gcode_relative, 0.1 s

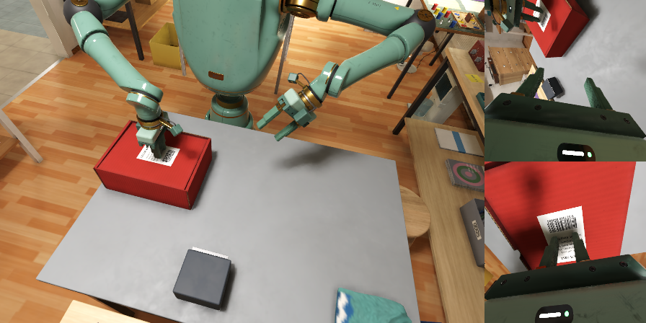R 483 -46 130, 0 0 -100, 99 13 0, 27. L 375 269 249, 43 -56 -71, -42 57 -71, 79. Base. Camera 917 349 784, -60 -17 -79, -35 94 6

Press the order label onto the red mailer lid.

T1 G91 G1 X0.0 Y1.2 Z-2.8
T2 G91 G1 X0.4 Y0.1 Z0.1
